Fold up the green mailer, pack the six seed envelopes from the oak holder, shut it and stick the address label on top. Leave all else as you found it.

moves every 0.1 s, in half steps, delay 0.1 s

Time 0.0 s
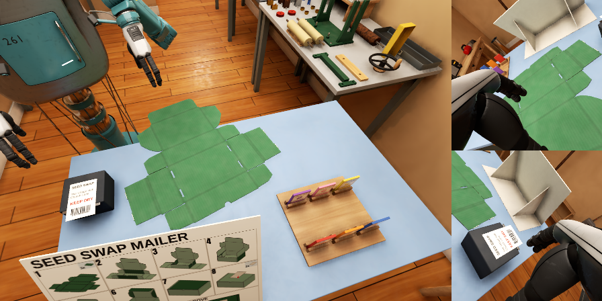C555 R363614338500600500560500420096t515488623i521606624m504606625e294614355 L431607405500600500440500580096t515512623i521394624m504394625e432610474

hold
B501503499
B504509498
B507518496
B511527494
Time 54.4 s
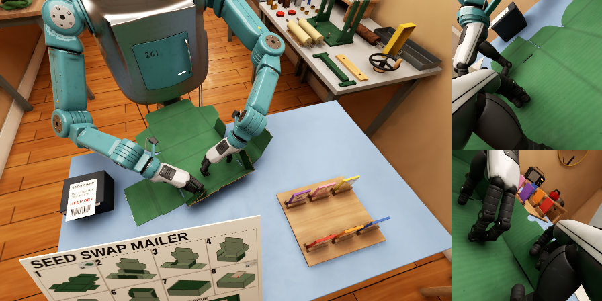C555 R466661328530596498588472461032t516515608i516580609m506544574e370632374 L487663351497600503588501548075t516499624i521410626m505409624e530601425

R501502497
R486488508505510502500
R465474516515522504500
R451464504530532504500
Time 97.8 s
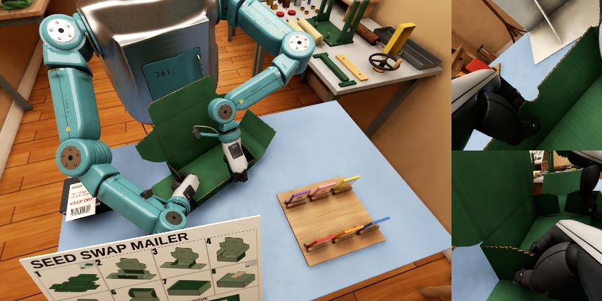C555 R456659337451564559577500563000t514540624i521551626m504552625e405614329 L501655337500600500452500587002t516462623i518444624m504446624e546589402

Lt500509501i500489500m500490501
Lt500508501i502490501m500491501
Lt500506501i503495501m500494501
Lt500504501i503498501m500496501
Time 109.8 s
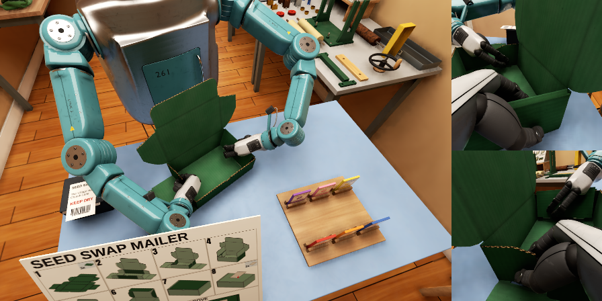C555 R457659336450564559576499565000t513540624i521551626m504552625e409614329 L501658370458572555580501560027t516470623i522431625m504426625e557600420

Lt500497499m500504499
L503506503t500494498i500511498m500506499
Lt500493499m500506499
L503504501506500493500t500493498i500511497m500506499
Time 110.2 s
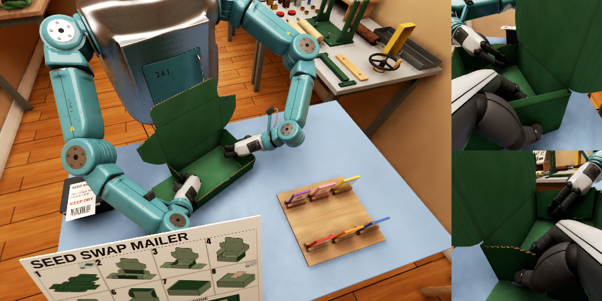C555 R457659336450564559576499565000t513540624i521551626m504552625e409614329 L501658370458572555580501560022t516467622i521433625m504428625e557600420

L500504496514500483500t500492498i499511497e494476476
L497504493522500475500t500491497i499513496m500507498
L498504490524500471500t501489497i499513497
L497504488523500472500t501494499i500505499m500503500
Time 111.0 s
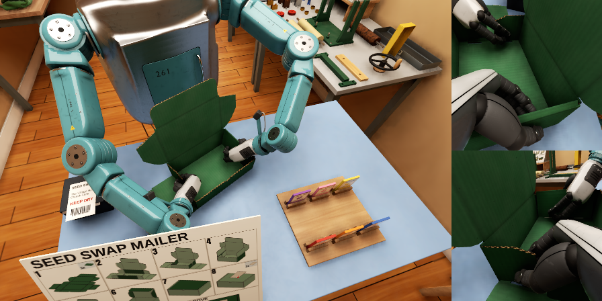C555 R457659336450563559576500565000t513540624i521551626m504552625e409614329 L501658369478566572575464556024t516470623i521435625m504429625e551592408

L504498498t501478493i499515495m500510497
L504498500t503469487i499522491m500514495
L504498500i499518493
L504500498t503473488i499516494m500511497
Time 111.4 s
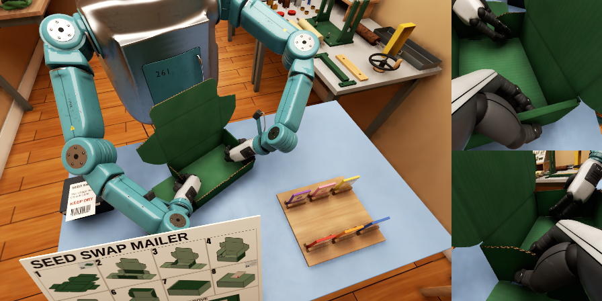C555 R457659336450563559576500565000t513540624i521551626m504552625e409614329 L502658369479565573574463555011t516464622i521442623m504434624e552591408

Li499515494
Lt502475489i499516494
Lt502474488i499517493m501509497
hold
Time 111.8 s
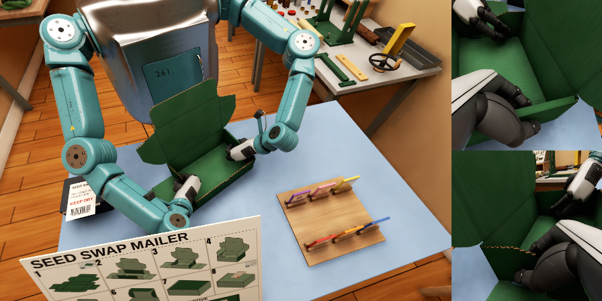C555 R457659336450563559576500565000t513540624i521551626m504552625e409614329 L502658370479565573575463555007t516462622i521443624m504437624e552591409

hold
L499502498491500513500t502473487i500518492
L502504499483500525500t502477490i500515494m500507497e515520528
L500506500479500531500t501481492i500512495m500505498
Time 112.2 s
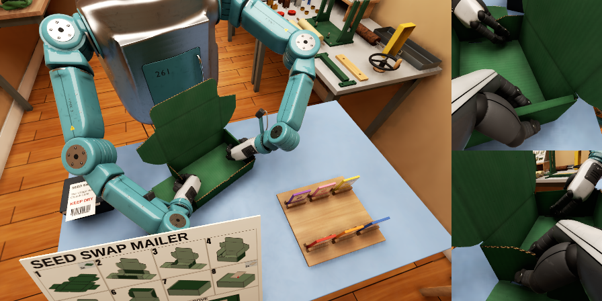C555 R457659336450563559576500565000t513540624i521551626m504552625e409614329 L502658370473568568577473557006t516461622i522443624m505439623e554593412

L500508500479500531500t500484494i499510496m500503499
L498510501483500530500t500486495m500501500
L498512501486500524500t499487496i499509497
L499514503494498516500t499487495i499507497
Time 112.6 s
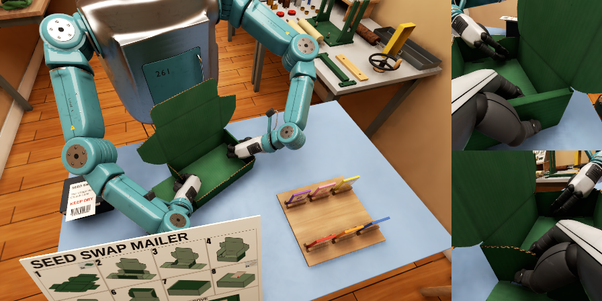C555 R457659336450563559576500565000t513540624i521551626m504552625e409614329 L502658369460570559581497559006t517463623i521444624m505441623e555600417

L499516503t499487495i499506498m500499500
L499520503505498506500i500505498
L499522503t499487496
L500524504507496506500t500487496i500506498
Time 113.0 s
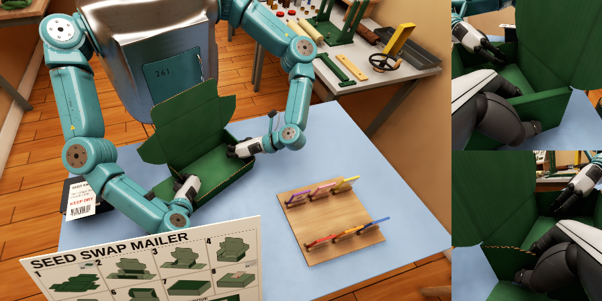C555 R457659336450563559576500565000t513540624i521551626m504552625e409614329 L502659369459570558582500558007t517464623i521444624m505440623e555600417

L500526504510494507500
L499528507510494508500
L499530507510496508500i499505498
hold
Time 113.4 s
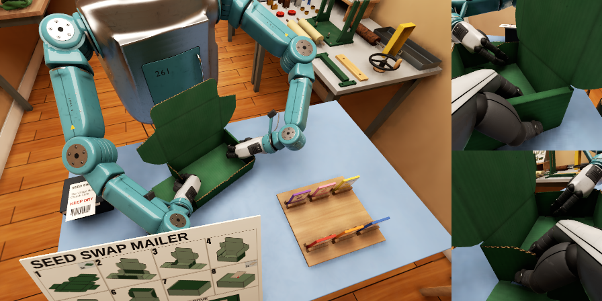C555 R456659336450563559576500565000t513540624i521551626m504552625e409614329 L502659369459570558582500558008t518465624i521445624m505440623e554601417

L501530508513496509500
hold
hold
Rt506529487i498479490m501490495 L499520507510494507500t498487496i500504499m500499501
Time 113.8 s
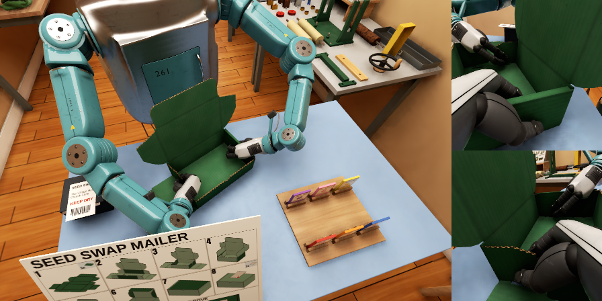C555 R456659336450563559576500565000t513540624i521551626m504552625e409614329 L502659369459570558582500558008t518465624i520445623m505440623e554601417

Rt506532484i498477488m501489494 L499514507509494505500t499490497i500503499
Rm501488494 L499506507507496506500t500497499i500501500m499500500e502502505
L498500505504496505500t500501500i500500499m500500499
Rt506532483 L498494505502496504500i500499499m500499499
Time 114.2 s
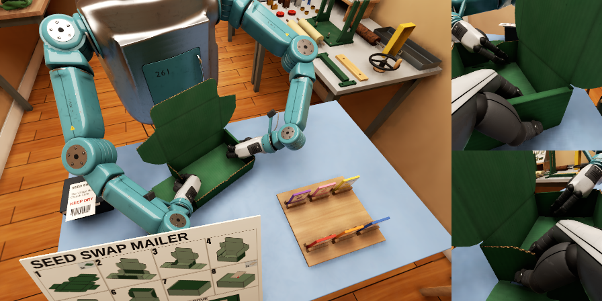C555 R457659336450563559576500565000t514540624i521551626m507552625e409614329 L502659369459571558581499558009t518465624i520444624m504439623e555600418

L499484503497496499500i500501500m501500500
L502456495478498486500t501501500i500501500m500499500
L506426489459500472500t500503500i500499500m500497500
L511414484451500465500t499511500i500490500m500490501e543414542
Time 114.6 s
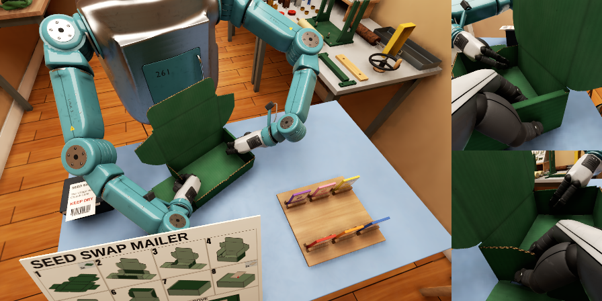C555 R456659336450563559576499565000t514540623i521551626m507552625e409614329 L502650369467583545581500559012t518467624i521441624m505438623e561592423

L506420480451498463500t498504500i500494500m500495501e533414534
L489448466457500469500t498508501i500490501m500492502
L469476450467500475500t498503500i500495500
L452504438475500483500t499509500i500491501m500490501
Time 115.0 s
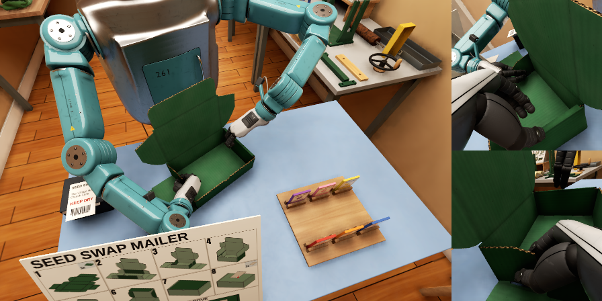C555 R457659336450563559576499565000t514540623i521551626m507552625e409614329 L501639361489598516580499560030t516475624i521431625m505429625e564578424

L447524436478500486500t499513500i500488501m500487501
L461556452486500489500t500517500i500484500m500483500e468514449
L476582471493500494500t500517500i500483500m500483500e476530467
L490596487t500512500m500490500e480548480
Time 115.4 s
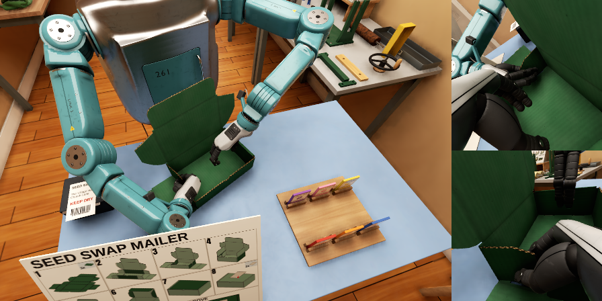C555 R456659336450563559576499565000t514540623i521551626m507552625e409614329 L493649350497600505580499560064t515492624i521414625m505411625e558581414

R486524508t504525489i498482492m498490495 L498596496497500499500m500497500e485552491
R490520507509500509500t501509497i499494498m499497499 L501572497
R494514507508500507500t500499500i500501500m500501500 L500548500
R498510505t500499500i500501500 L502526499
